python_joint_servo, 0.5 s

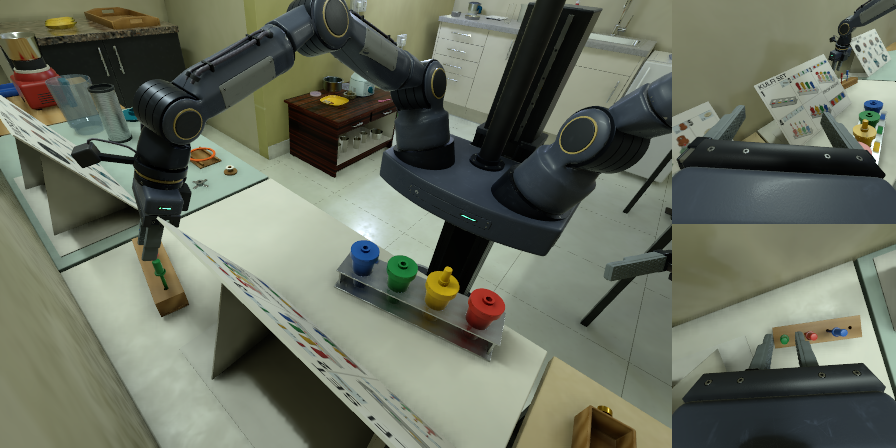R joints 1 62 0 43 -30 54 23, 747 -253 947, 38 -10 -92, -25 -97 0, 32. L joints 51 16 -2 120 83 76 8, 435 340 1078, 82 -57 -7, -56 -75 -35, 110. Torso joints 533. Base. Camera 830 218 1329, -58 -50 -64, -68 73 5
right.servo_j([0.009, 1.084, -0.001, 0.752, -0.518, 0.940, 0.403])
right.gripper.move(0.032)
left.servo_j([0.883, 0.278, -0.031, 2.087, 1.454, 1.323, 0.143])
left.gripper.move(0.110)
torso.move(0.533)
base.move(0.000, 0.000, 0.000)

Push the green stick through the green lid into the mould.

right.servo_j([0.010, 1.127, -0.020, 0.759, -0.526, 0.900, 0.429])
